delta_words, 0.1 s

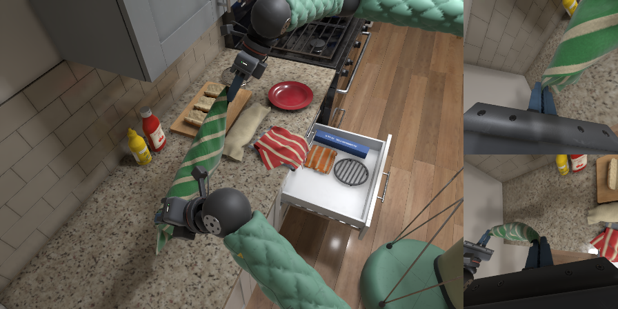R -43 492 610, -50 84 -21, 23 37 90, 2. L -206 591 320, -76 58 28, 63 77 9, 2. Base. Camera 1366, -6 76 64, 100 8 0

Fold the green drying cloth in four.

R right 9 down 18 away 10 tipnear 3 cw 1 tipleft 2 close 2 L right 1 up 30 away 1 tipnear 8 cw 4 tipleft 3 close 1 B500500500
